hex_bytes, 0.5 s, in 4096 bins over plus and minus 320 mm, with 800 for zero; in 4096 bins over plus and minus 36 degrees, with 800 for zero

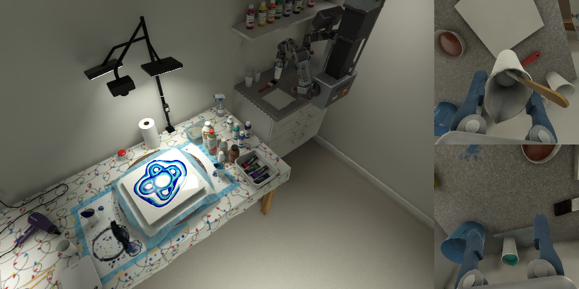R 687 1119 1868, 0 100 0, -82 0 -58, 72. L 454 1090 1705, 0 100 0, -98 0 19, 53. Base. Camera 1452, -2 76 65, 100 3 0

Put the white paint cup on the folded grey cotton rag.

800800800800800800013800800800800800800505801809435
